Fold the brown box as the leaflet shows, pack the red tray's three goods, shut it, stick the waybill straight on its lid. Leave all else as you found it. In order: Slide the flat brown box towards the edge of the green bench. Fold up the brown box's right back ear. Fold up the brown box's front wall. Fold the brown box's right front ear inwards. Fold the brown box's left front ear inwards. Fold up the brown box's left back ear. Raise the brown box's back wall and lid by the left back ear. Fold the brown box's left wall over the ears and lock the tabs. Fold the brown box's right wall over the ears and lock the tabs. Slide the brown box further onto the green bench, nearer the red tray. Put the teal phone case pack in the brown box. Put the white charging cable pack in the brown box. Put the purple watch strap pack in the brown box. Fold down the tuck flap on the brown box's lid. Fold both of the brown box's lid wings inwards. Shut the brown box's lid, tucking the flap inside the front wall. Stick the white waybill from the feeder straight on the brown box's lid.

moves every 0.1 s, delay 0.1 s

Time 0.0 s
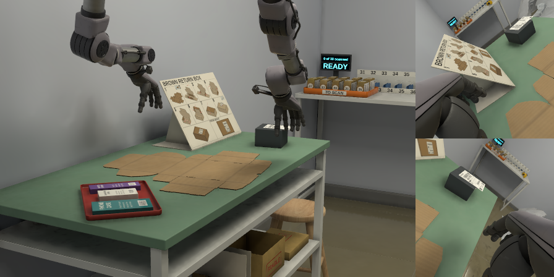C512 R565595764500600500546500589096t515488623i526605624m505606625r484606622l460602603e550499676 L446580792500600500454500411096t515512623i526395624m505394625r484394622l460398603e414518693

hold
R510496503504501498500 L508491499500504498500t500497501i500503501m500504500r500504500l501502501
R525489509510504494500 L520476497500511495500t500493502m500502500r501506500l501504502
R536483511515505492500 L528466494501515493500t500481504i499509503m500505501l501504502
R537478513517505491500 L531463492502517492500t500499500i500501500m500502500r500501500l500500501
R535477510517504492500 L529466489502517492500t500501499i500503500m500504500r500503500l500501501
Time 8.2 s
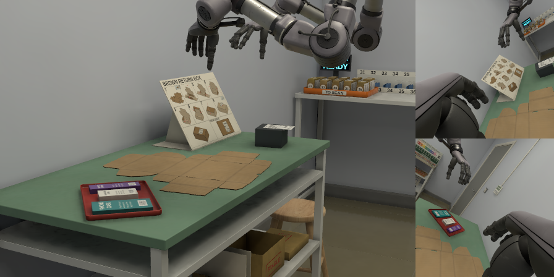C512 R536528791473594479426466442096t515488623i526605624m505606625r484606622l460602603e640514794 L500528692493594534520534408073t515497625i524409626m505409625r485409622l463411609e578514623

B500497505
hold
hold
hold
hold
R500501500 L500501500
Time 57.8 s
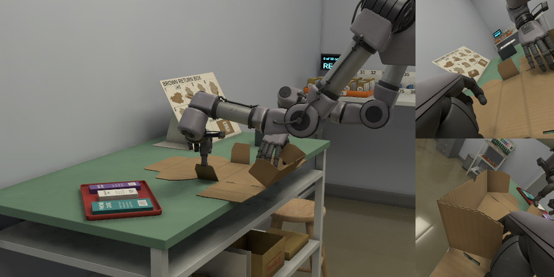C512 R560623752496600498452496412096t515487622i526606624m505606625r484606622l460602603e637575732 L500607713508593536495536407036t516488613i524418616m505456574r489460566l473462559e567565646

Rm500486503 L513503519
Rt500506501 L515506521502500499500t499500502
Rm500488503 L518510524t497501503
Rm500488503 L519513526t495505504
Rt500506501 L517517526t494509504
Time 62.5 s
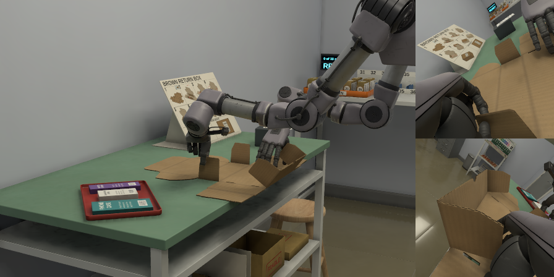C512 R560624752497600498452497412096t515487622i526606624m505607625r484606622l460602603e637575732 L497614719500598518500518402000t515463609i521450610m505456572r489460564l473462558e569562657

Lt505474483i498523480m500500497r500500497
Lm500500497l500500498
Lt506475483m500500497r500500497l500500498
Lm500500497l500500498
Lm500500497r500499497l500499498
hold
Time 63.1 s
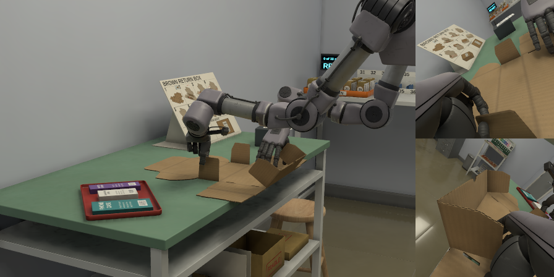C512 R560623752496600498452497412096t515487622i526606624m505607625r484606622l460602603e637575732 L497614719500598518500518402000t513463609i521451610m505456566r488459558l473462554e569562657

L502501499m500500497r500499498l500499498
L504499498500502500500
Rm500484503 L507496496500504500500t507475482i498522479m500499498r500499498l500499498
L511494494500506500500
L514492492500508500500
R507518499 L516492491500509499500
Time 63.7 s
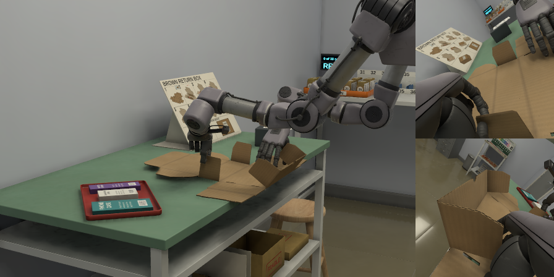C512 R560623752497600498452497412096t515487622i526606624m505606625r484606622l460602603e637575732 L500612718501598517494517402000t512462608i521451610m505455563r488458556l472460551e570563656

L518493490500510499500
L520495489500510499500
L522496489500510499500
L523499489500510499500t511476484i499523478r500499500
L522501489500510499500
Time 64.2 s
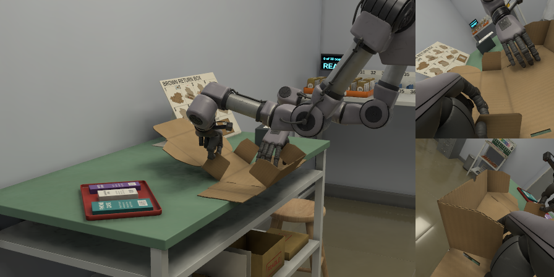C512 R560623752497600498453497412096t515487622i526606624m505606625r484606622l460602603e637575732 L508608714503598517477517404000t511461607i521450610m505455563r488458556l472460551e573566654

L523504489500511499500
L524507489500511499500
Rm500484503 L524510490500509498500t511477485i499524476
Rt502505502 L523513491499507498500
L521514492499505498500
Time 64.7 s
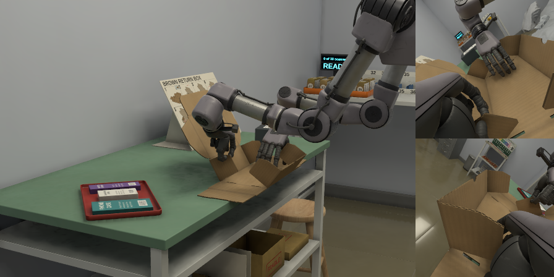C512 R560624752497600498453497412096t515486622i526606624m505606625r484606622l460602603e637575732 L517610708505598517463517409000t513462606i521450611m505455563r488457556l472460551e578569651

L520515494t509477488i499524475
L518516495500502498500
Rt501507502m500487504 L515515497
Rm500487504 L510513498
Rm500487504 L507511500
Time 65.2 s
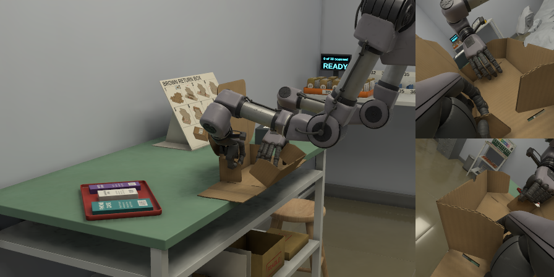C512 R560624752496600498453496412096t515486622i526606624m505605625r484606622l460602603e637575732 L523615706506599516461517410000t515462606i521450611m505455563r488457556l472460551e583572648

Rm500487504
Lt507477489i499525474
hold
Rm500487504
hold
R507515500502501497500
R506509499500501498500m500488503
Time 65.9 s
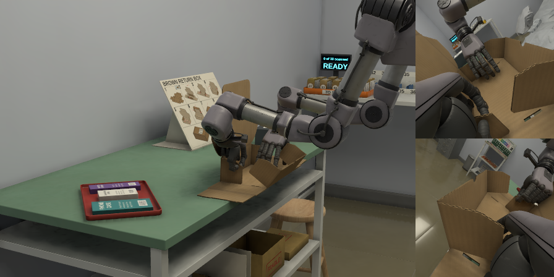C512 R560623752496600497453496412096t515487622i526606624m505606626r484606622l460602603e637575732 L524615705506598516461517410000t516462606i521450611m505455563r488457556l472460551e583572648

R505498499499500498500
R505482500499500498500t502505501 Lt507477490i499525473
R505467502497501500500
R508465505491501502500t500498500m500508498
R512472507486501502500t499496500m500511497
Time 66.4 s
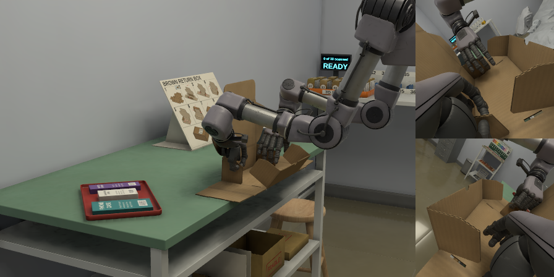C512 R562613752495599491452490413095t516491623i526606624m505596628r484606622l460602603e639575735 L524616706506598516460517410000t516462607i521450611m505455563r488457556l472460551e583572649

R515478509483501503500m500510497
R515481508481502504500
R516482508481502504500
R514485507483501503500m500501500
R508492504
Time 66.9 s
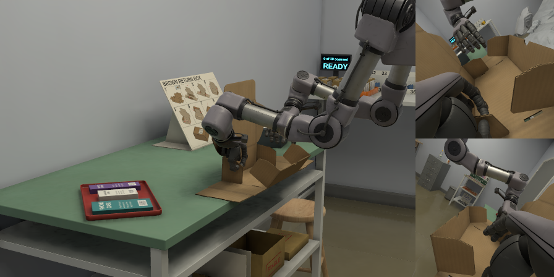C512 R569602755490592462452462421096t516488623i526606624m505606625r484606622l460602603e652574755 L524616706506598516460517410000t516462607i521450611m505455563r488457556l472460551e583572649

Lt507478490i499525472
R501500499499500500500
hold
R501501500
hold
hold
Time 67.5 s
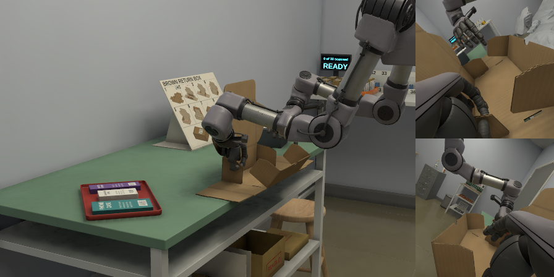C512 R569602755490591459452459422096t516488623i526606624m505606625r484606622l460602603e653574756 L524616706506598516460517410000t516462607i521450611m505455563r488457556l472460551e583572649

R500501501
hold
R500500501
Lt507478491i499525471
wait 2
Rt511507502i500504498m500502500
Rt541531499i501512494m500510498r499506498l500501499
